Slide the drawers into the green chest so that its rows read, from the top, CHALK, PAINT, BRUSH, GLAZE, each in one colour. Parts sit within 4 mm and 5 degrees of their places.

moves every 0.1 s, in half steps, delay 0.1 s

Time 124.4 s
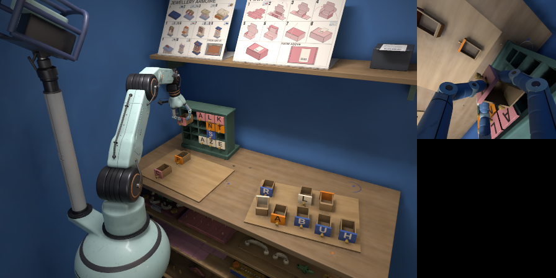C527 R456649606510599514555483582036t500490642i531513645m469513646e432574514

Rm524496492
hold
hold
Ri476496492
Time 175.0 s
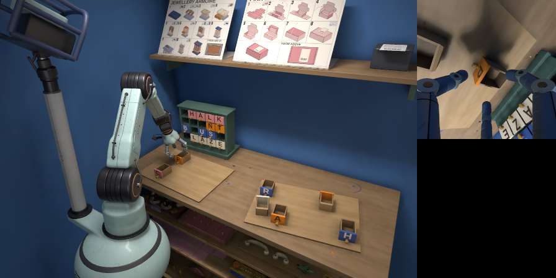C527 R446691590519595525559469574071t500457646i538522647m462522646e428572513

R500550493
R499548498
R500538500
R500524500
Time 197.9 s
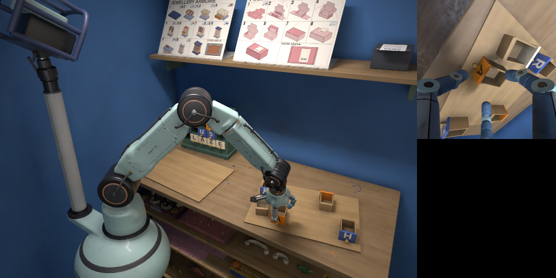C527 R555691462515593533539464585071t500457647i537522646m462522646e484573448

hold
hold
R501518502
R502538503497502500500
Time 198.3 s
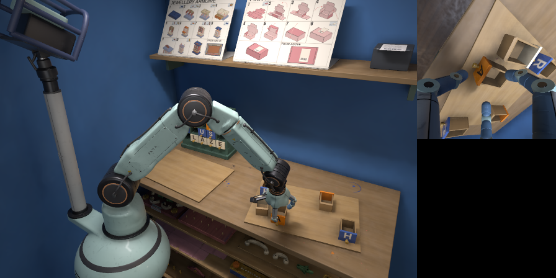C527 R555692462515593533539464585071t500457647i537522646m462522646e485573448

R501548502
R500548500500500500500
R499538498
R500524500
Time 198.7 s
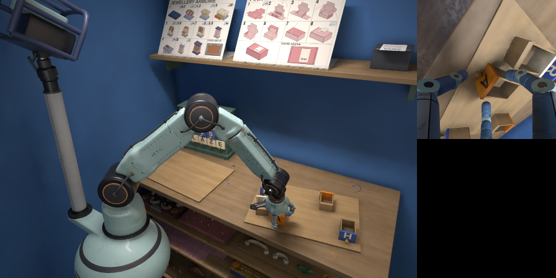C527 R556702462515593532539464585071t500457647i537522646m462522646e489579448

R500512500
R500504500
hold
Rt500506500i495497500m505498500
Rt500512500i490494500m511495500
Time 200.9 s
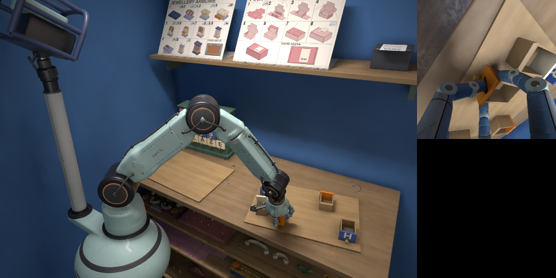C527 R556700463515593532539464585035t500490641i531511645m468512645e488577449

R473430537i478495493
R451436562500502500500
R435452584500504500500
R429466593
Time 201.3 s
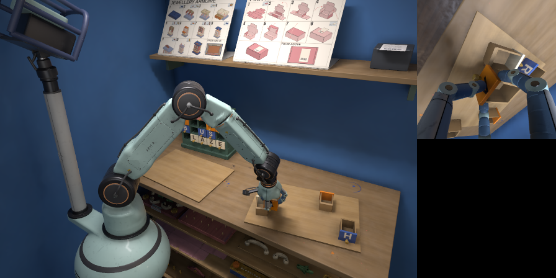C527 R546687475516593532540464584035t500490641i531511645m468512645e476566455

R425474597500502500500t500503499
R423480598500504500500
R426482598
R426482598501502502500
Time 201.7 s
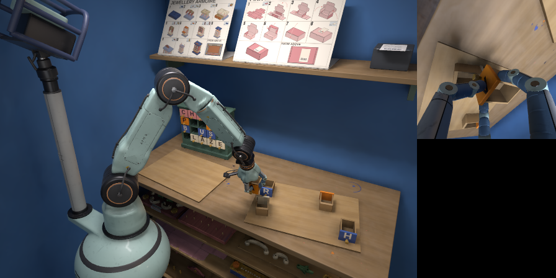C527 R530682496517594531542465583035t500490642i531511645m468512645e463558465

R426482596501502502500
R426480598501502502500
R426480598503504500500
R425482597
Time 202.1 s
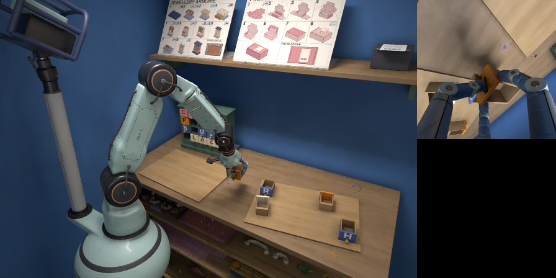C527 R514678518518594531545465582035t500490642i531511645m468512645e452554471

R425482597500502500500
R424480600501504502500
R422480601
R424482600501504502500
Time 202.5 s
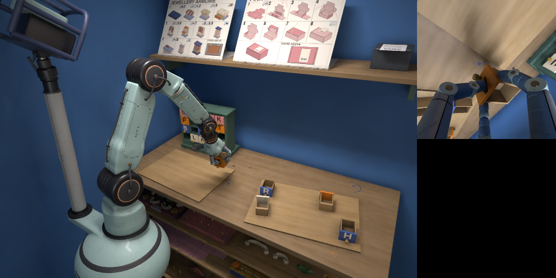C527 R497674539519594530546465581035t500490642i531511645m468512645e444553477

R424482600i478496492
R424482600503504500500
R423482598
R422482596501504502500
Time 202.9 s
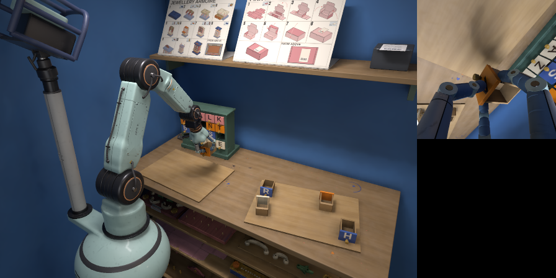C527 R481670560520593530548464580035t500490642i531512645m468512645e438554485

R425482597
R426484598501504502500m522496493
R427484600
R431484602500502500500
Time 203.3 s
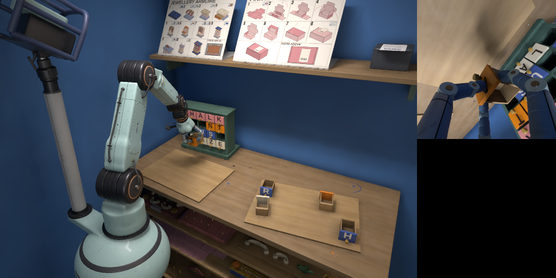C527 R465666581520594529550465579035t500490642i531512645m468512645e433559495

R438484605500502500500
R457486601503502500500
R478490592503502500500
R499494567
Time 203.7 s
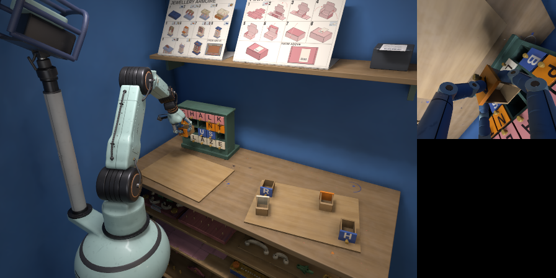C527 R456663603521594528552465578035t500491642i531512645m468512645e430568508

R511498539
R512500516m523496493
hold
Ri477496493
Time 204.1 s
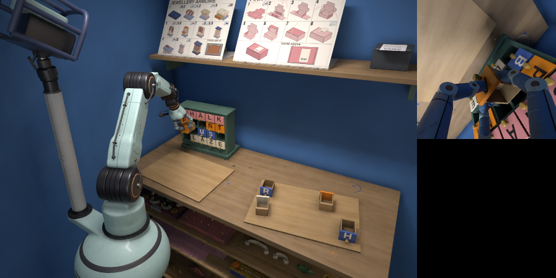C527 R457663608521594528552465578035t500491642i531512645m469513645e430572512

Rm523495493
R501498502
R505496511502502499500i477496492
R511496519504504499500
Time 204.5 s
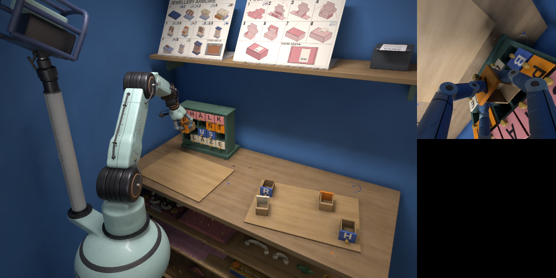C527 R458663609522593529552464577035t500491641i531512646m469513646e430572512

R516498525504504499500
R518500529
R518502529
R518500524
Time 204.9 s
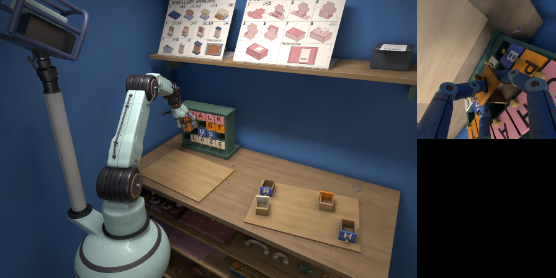C527 R461663615522593530554463576035t500491641i531512646m469513646e432577516

R511500515
Rt500502499
Rm523495492
R500498500
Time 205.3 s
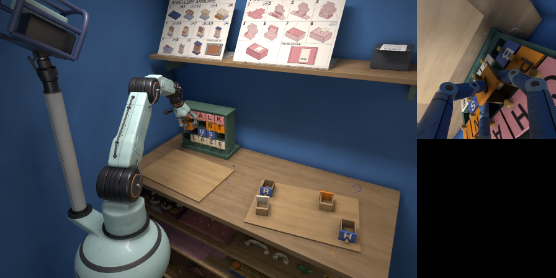C527 R463663617522593530554462576035t500491641i531512646m469513646e433579517

Ri482497495m516494495
Rt500501500i494499499m506499499
Rt500499500i501500500m499501500
Rt500497500i503502500m498502500
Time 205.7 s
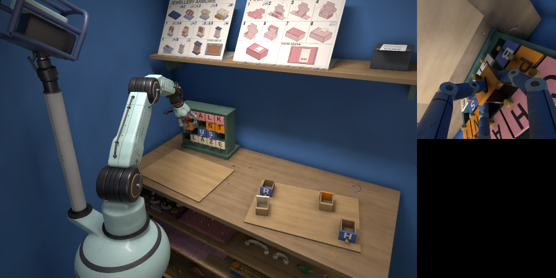C527 R463663617522593530553462576037t500490642i532512646m467513646e433579517

Rt500495500i504502500m496503500
Rt500472504i513511500m487511500
Rt500471504i511511500m489511500
Rt500476503i505508500m495507500
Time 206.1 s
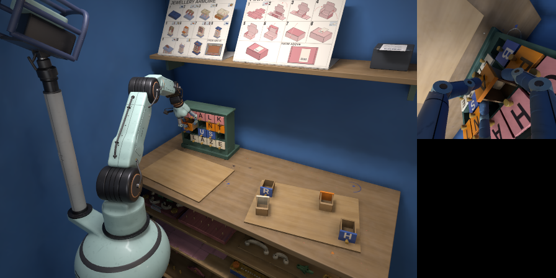C527 R463663617522593530553462576067t500468645i541520646m458521646e433578517

Rt500489501i497501500m503501500
Ri495499501m506498501
R499500498i495499500
R495500489t500499500i498500500m503499500
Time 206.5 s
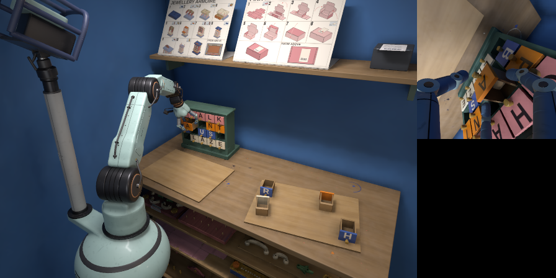C527 R463663617522593530553462576071t500458646i538522647m461522647e433578517

R488500479
R482500471t500499500
R480500465
R490506463498502501500
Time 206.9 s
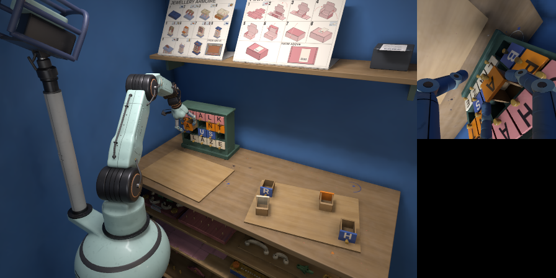C527 R459663611522592531553462575070t500457646i538522647m463521646e431573513

R507512463
R526516468498504501500
R538516480501504502500
R534504503
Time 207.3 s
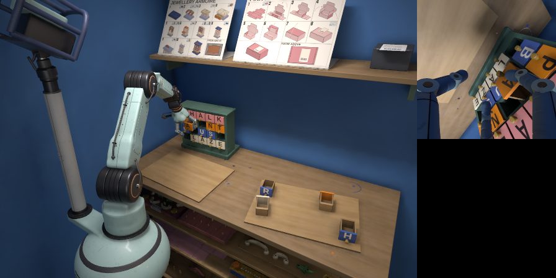C527 R464666605522593530556463574070t500457646i538522647m463521646e433570510

R528492524500502500500
R523494535
R521502536
R519504533
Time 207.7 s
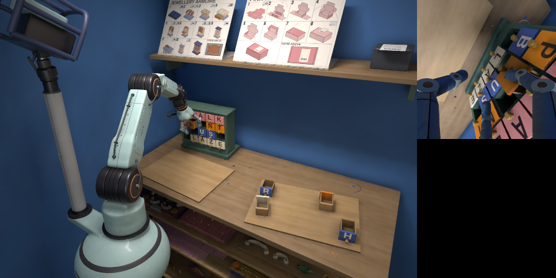C527 R469665611522593530556463574070t500457646i538522647m463521646e435576514

R516502528
R512500521
R509500513
hold
